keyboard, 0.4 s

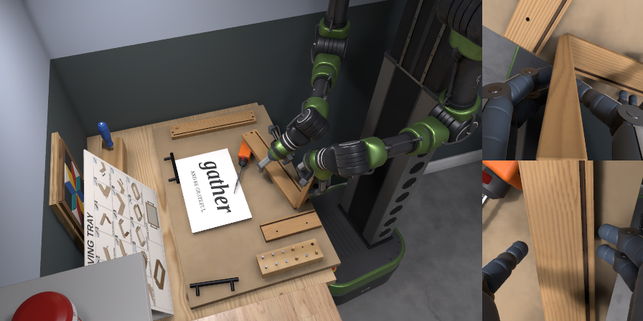R 78 1039 847, -20 94 27, 85 3 52, 72, tips 0 -45 146, 12 44 147, -12 43 147. L 177 960 702, -9 99 13, -72 -15 68, 9, tips 0 14 144, 12 -13 146, -12 -11 146. Base. Camera 1951, -2 77 64, 100 3 0

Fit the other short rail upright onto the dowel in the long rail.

R> x30 thumb 0 13 0 index 0 -13 0 middle 0 -12 0 L> x9 thumb 0 1 1 middle 0 1 -1
